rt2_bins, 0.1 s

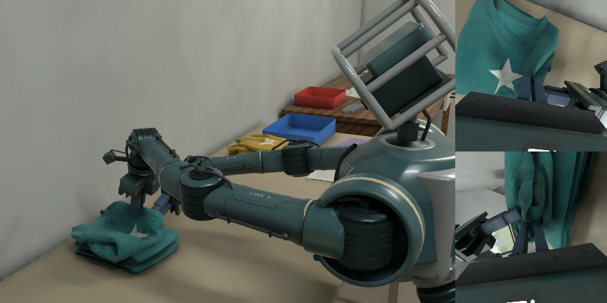R 634 -47 84, 1 96 -29, 10 -29 -95, 14. L 664 -16 106, 29 -19 -94, -4 -98 18, 5. Base. Camera -121 1066 676, 42 -86 -30, -90 -44 0

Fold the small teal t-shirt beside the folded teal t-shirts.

0 128 121 130 126 127 128 223 128 128 128 128 128 128 249 128 128 128
